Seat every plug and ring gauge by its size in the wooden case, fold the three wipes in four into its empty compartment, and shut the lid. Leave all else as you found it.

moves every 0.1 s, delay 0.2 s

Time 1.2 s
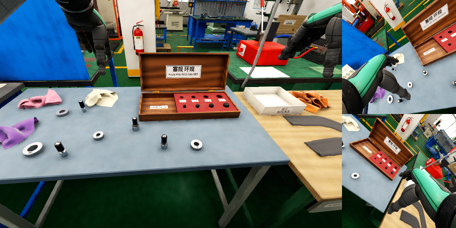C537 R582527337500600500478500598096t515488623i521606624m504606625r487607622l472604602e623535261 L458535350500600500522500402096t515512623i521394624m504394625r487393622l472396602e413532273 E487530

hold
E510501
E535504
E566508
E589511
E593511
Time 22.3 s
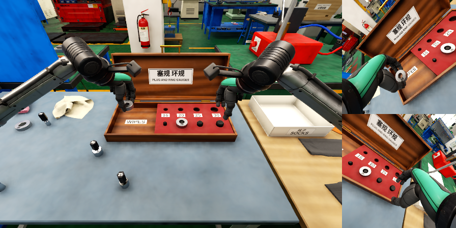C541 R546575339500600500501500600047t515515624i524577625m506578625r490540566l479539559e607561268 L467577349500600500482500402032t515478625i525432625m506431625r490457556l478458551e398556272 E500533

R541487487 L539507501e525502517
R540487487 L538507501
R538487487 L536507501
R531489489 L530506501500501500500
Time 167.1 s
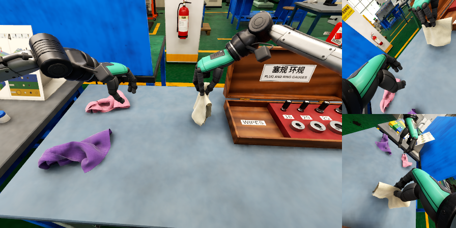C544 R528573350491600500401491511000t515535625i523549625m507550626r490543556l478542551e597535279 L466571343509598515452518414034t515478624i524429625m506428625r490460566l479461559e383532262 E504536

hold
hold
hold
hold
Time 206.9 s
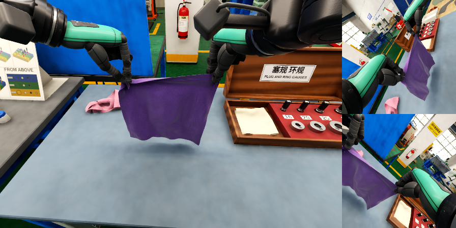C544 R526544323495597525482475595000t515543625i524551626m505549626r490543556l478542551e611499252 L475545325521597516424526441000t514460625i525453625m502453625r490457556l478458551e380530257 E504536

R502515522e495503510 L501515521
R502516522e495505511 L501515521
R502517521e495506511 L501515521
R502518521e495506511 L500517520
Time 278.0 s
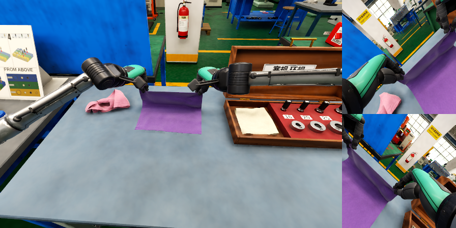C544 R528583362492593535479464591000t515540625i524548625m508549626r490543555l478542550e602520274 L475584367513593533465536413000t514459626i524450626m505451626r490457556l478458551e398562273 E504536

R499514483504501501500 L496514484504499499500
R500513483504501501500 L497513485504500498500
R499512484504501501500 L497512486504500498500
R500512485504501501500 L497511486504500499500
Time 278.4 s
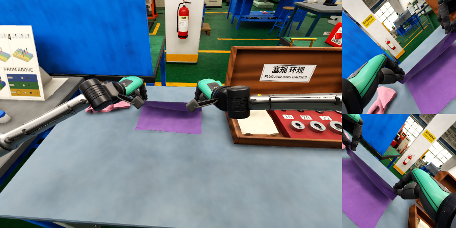C544 R527589355491590542481457588000t515540625i524548625m508549626r490543555l478542550e605527272 L474590360515591539466542416000t514459626i524450626m505451626r490457556l478458551e393565266 E504536

R500511486504501500500e504508497 L497510487503500499500
R500511487503501500500 L497510488503500499500
R499511487503501501500 L497510488504500499500e494501488
R500510487503501501500 L497510488503500499500
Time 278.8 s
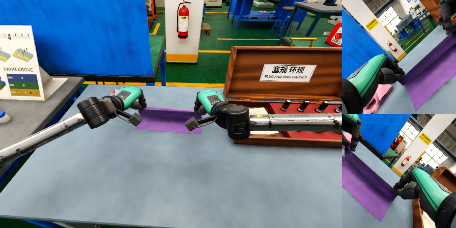C544 R526594349490588547482452586000t515540625i524548625m508549626r490543555l478542550e607532271 L474595355518588544467547418000t514459626i524450626m505451626r490457556l478458551e390567259 E504536

R500510487503501500500 L498509488503500499500
R500510488503500500500 L498508489503500499500
R500508490503500500500 L498507491
R501505493502501500500 L499505494502500500500
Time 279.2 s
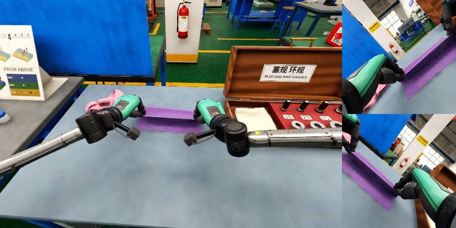C544 R526599343490586551484448584000t515540625i524548625m508549626r490543555l478542550e608537270 L473599350519586548468552421000t514459626i524450626m505451626r490457556l478458551e388568254 E504536

R501503496 L499503497
hold
hold
R501500500501500500500
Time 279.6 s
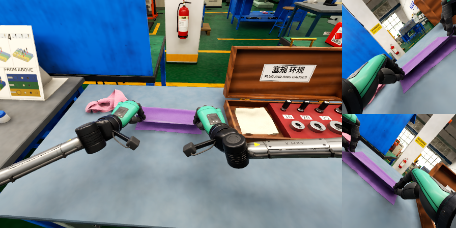C544 R525601340490584553484446583000t515540625i524548625m508549626r490543555l478542550e608540269 L473601347520584550468554422000t514459626i524450626m505451626r490457556l478458551e388569251 E504536

hold
hold
Rm497490494 L499500500m500510495
Rt501513495i498497499m498497497r500499502l500499501 Lt502486495i498504498m501503497r500501502l500501501
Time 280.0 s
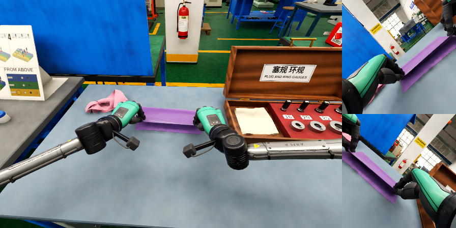C544 R525602340489584554484445582000t515540625i524548625m508549626r490543555l478542550e608540269 L473602347520584550468554422000t514459626i524450626m505451626r490457556l478458551e387569251 E504536

Rt501497498i501510501m501510499r500499504l501499503 Lt501503498i500492500m501490499r500501503l501502505
Rt501486499i501517501m502518500r500498508l501497506 Lt500515499i500484501m501483500r500502508l500501505
Rt500483500i500517500m501519500r500499505l501498507 Lt499518499i500484500m500482500r500501505l501502507
Ri499512499m500512500 Lt499513499i500489499m500489500
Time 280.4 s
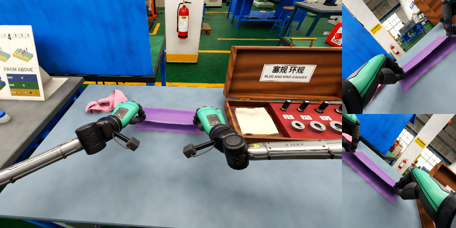C544 R525602340490584554484445582000t515540624i525554626m506554625r490542559l478541553e609540269 L472602347520584550468554422000t516459625i524445626m506445625r490458559l478460554e387569251 E504536

Rt500495500m500504500r500500502 Lt500505500m500496500r500500502
Rt500499500l500500501 Lr500500502
Rr500500502l500500501 Lr500500502
Rr500500502
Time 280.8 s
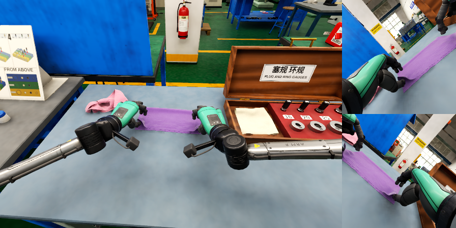C544 R526602340490584554484445582029t515525624i524568625m506569625r490541564l479539559e609540269 L472602347520584550468554422029t515475624i524432625m506431625r490459564l479461559e387569251 E504536

Lr500501501
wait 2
R500499498 L500499499
R501499495 L499499496
R501498490 L498498492
R501497486e504497496 L497497488
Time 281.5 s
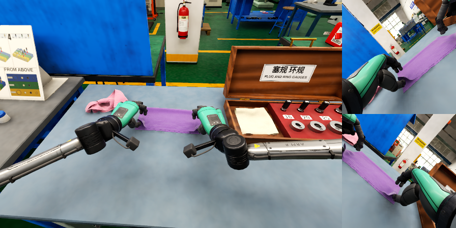C544 R526601340490584554484445582029t515525624i524569625m506569625r490541566l479539559e609540269 L472601347520584550468554422029t515475625i524431625m506431625r490460566l479461559e387569251 E504536

R501496485499499500500 L496497487
R501495487 L495496487
R500492491497495499500 L493492488498500500500
R498486496495492498500 L492487489496501501500
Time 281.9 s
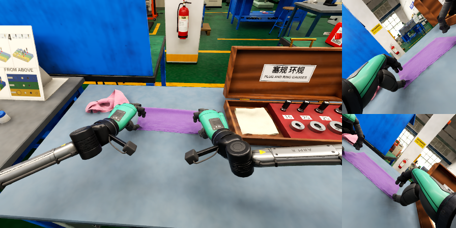C544 R526600335489584553484446582029t515525624i524569625m506569625r490541566l479539559e611539267 L471601342520584550468554422029t515475625i524431625m506431625r490460566l479461559e385567248 E504536

R497481501493489497500 L490480492495502502500
R496479504492486496500e505474493 L487475494494503503500
R495478505492485496500e502470495 L486473495493503503500
R495478505492486497500e499468497 L487473495492502503500
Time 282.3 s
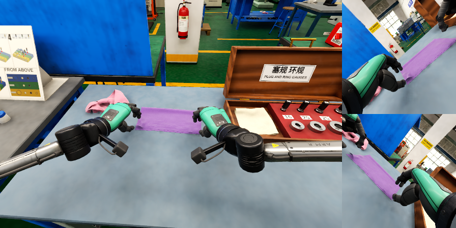C544 R525595332486588546473452584029t515525624i524569625m506569625r490541566l479539559e614534263 L468595337519587546467550420029t515475625i524431625m506431625r490460566l479461559e380559246 E504536

R495478505492486497500 L487474495492502503500
R495480504492487497500 L488477496493502502500
R497483503494491498500 L491482497495502501500
R498490502496494499500 L495489497497502501500
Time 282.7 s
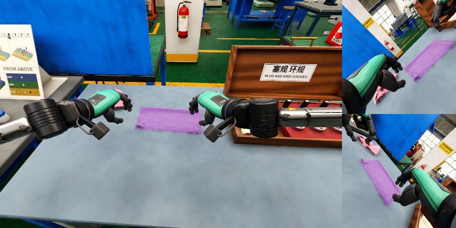C544 R523586333483593532453464580029t515525624i524569625m506569625r490541566l479539559e614519262 L461584335516592536461539416029t515475625i524431625m506431625r490460566l479461559e376545245 E504536

R499495501e498494500 L498495498
L499498500499500500500
L500500500
hold
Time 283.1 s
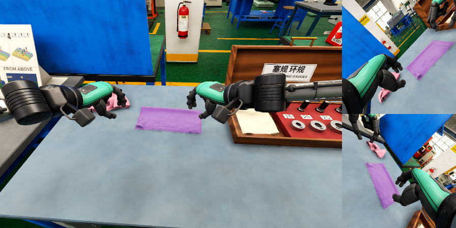C544 R522581335482595525444469577029t515525624i524569625m506569625r490541566l479539559e611511262 L459578334516594531459535416029t515475625i524431625m506431625r490460566l479461559e375541243 E504536

Rt500497500i500503500m500503500
R498501501500498499500t500491500i500509500m500509500
R496503502499496498500t500489500i500511500m500511500e495497505
R492506505498492497500e490496510
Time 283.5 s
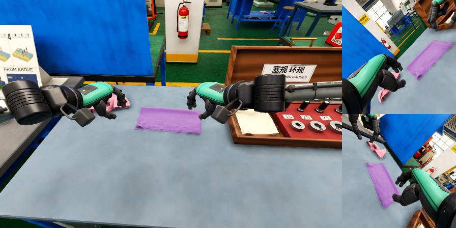C544 R522581335482595524444469577030t515524624i524569625m506569625r490541566l479539559e611512262 L459579334516594530459534415029t515475625i524431625m506431625r490460566l479461559e375541243 E504536

R489508507498488496500e483491514
R487510508497486496500e473480517
R486511508497486496500e456463518
R488507511499490496500e468479515
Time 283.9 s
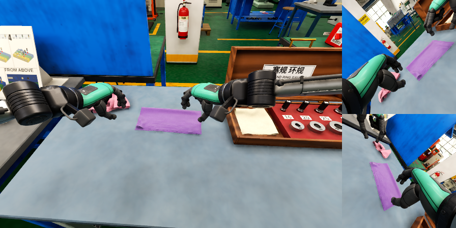C544 R519584337483596520434474571051t515514624i524580625m506580625r490541566l479539559e606509266 L459579334516594531459534415029t515475625i524431625m506431625r490460566l479461559e375541244 E504536

R491505509499492496500e497516511
R492505505498490497500e511536510 L501499500
R493507506498488497500e508538511
R489509508498487496500
